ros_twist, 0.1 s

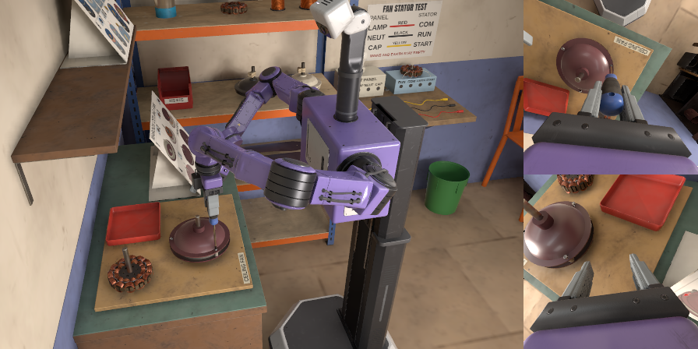R 466 -204 88, 57 42 -71, 59 -81 0, 66. L 450 55 219, 1 0 -100, -14 99 0, 33. Base. Camera 510 1072 988, -17 -82 -55, -98 21 -1

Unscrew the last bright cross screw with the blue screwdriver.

right_twist: {linear: {x: 0.000, y: 0.000, z: 0.000}, angular: {x: 0.00, y: 0.00, z: 0.00}}
right_gripper: {position: 0.066}
left_twist: {linear: {x: 0.001, y: 0.000, z: 0.000}, angular: {x: 0.00, y: 0.09, z: 2.12}}
left_gripper: {position: 0.000}
cmd_vel: {linear: {x: 0.000, y: 0.000}, angular: {z: 0.00}}
